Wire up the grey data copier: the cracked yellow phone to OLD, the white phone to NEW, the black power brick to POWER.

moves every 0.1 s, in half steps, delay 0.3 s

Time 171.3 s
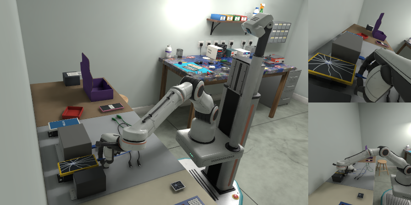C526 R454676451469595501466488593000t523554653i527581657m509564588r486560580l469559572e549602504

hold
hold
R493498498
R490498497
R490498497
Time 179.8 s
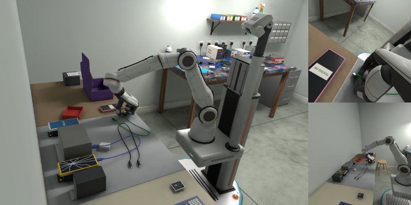C526 R466684571485599503584512553000t524553654i526580656m509564589r486560580l469560572e547582555

Ri499506501m500497510r500498505l500498504
Ri499506501m500497511r501496506l501497508
Ri499505501m500497506r500499508l500499505
R505494502496500501500m500499504r500500506l500501504
R508486505491500504500m500500503r500501505l501500502
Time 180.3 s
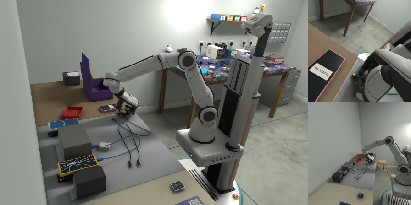C526 R466684571485599503584512553003t524548654i525584656m509562595r486559584l469558575e547582555

R512480508488500507500i500500501m499502504r500500503l501500502
R512480508488500513500i500498500m500501502
R516486509488500518500i500497500m500501502l500499502
R523494515489500517500r500500501
R521502515492500514500
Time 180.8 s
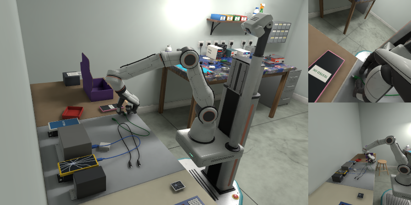C526 R467681571482598498584517552006t524547654i525589657m509560603r486557592l469557582e551580557

R513508510l501500501
R503508501
R493502492
R485498489
R484500487t500499501
